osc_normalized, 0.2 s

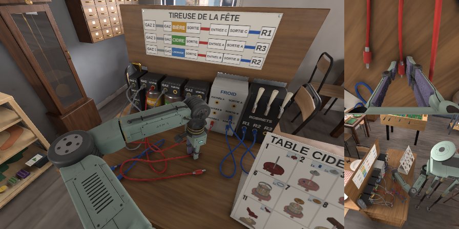R 641 96 24, 4 -4 -100, 72 69 0, 23. Base. Camera 235 33 562, 72 30 -63, 38 -92 0

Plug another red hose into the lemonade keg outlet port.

[0.000, 0.000, 0.000, 0.000, 0.000, 0.000, 1.00, 0.000, 0.000, 0.000]
